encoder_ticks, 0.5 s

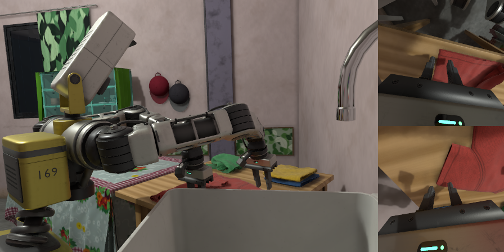R joints 101 29 -118 62 -78 60 -152, 628 -228 39, 28 2 -96, -6 100 0, 33. L joints 97 -16 -101 79 93 -80 99, 354 -161 39, 12 1 -99, -7 100 1, 30. Torso joints 235. Base. Camera -309 -838 400, 68 72 -12, 72 -69 -5
3193,2373,702,2756,1160,2732,319,33,3153,1862,897,2947,3101,1139,3173,30,235,0,0,2048

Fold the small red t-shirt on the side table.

3170,2365,701,2741,1154,2714,317,33,3133,1859,879,2946,3084,1155,3179,30,235,0,0,2048
